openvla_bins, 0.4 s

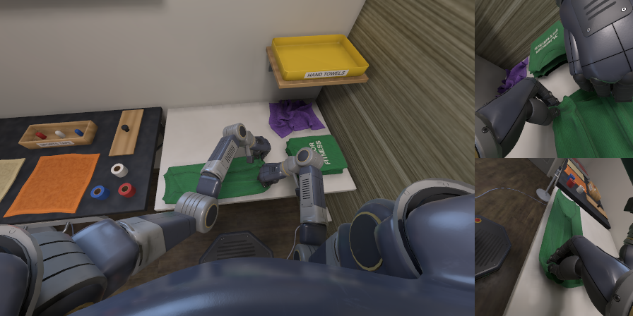R 125 114 739, 1 49 87, -100 -6 4, 0, tips 13 42 125, 22 52 126, 3 51 125, -12 47 122, -28 49 109. L 109 -4 806, 2 49 87, -96 25 -12, 0, tips 14 -38 124, 22 -50 125, 4 -51 126, -13 -47 122, -28 -49 109. Base. Head -6 60. Camera 1536, 0 -50 -87

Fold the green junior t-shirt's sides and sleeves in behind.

114 116 101 128 132 126 1 128 128 128 128 128 128 128 128 128 128 128 128 128 128 128 114 115 101 129 136 123 0 128 128 128 128 128 128 128 128 128 128 128 128 128 128 128 128 128 128 128 128
